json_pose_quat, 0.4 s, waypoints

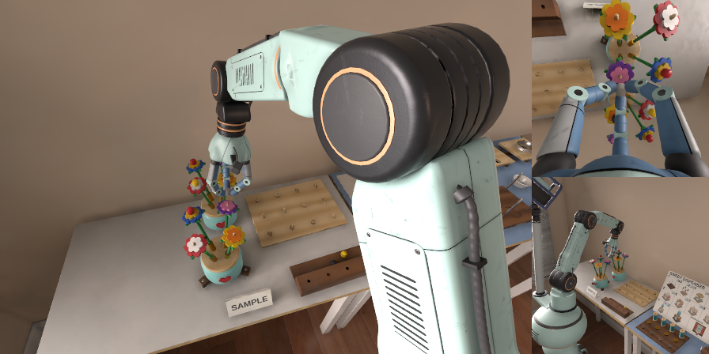R 464 163 1075, -18 18 -97, 54 84 6, 14, tips 0 -14 146, 14 8 146, -12 7 146. Base. Head -16 46. Camera 50 187 1533, 67 -19 -72, -28 -96 0
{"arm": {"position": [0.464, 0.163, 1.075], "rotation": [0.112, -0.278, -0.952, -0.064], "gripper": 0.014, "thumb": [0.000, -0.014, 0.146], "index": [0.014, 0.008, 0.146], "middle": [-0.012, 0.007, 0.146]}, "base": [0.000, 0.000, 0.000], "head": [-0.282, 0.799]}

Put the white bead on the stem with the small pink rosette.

{"arm": {"position": [0.459, 0.165, 1.055], "rotation": [0.107, -0.282, -0.949, -0.088], "gripper": 0.001, "thumb": [0.000, -0.009, 0.144], "index": [0.008, 0.004, 0.143], "middle": [-0.005, 0.005, 0.144]}, "head": [-0.282, 0.797]}
